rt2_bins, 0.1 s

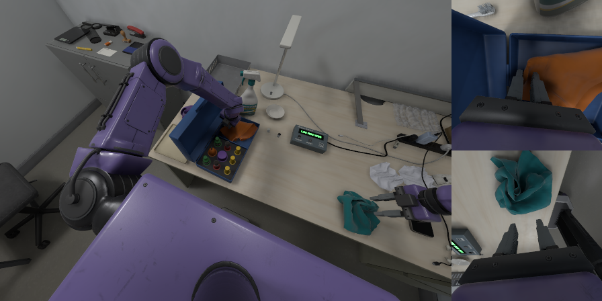R 400 -424 143, -6 23 -97, -96 -27 0, 40. L 582 233 31, 21 20 -96, -14 -96 -23, 19. Base. Head 25 62. Camera 109 27 697, 43 20 -88, 42 -91 0

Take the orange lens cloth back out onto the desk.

0 128 128 128 128 128 128 147 128 128 128 128 128 128 189 128 128 128 128 128
